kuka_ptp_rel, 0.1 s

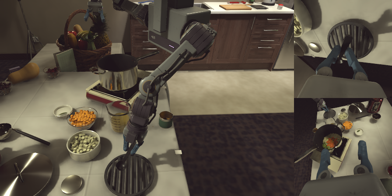R joints 142 87 80 122 64 -38 86, 341 -245 389, 41 70 -59, 89 -45 9, 72. L joints 116 39 21 77 27 -21 -8, 491 376 96, 28 -5 -96, -57 80 -20, 12. Torso joints 553. Base. Camera 719 828 669, -45 -68 -57, -84 54 1

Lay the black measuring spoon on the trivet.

L: PTP_REL {A1 -1.86, A2 -1.82, A3 -0.50, A4 -1.22, A5 0.71, A6 1.98, A7 0.60}
L: GRIP(0.0)
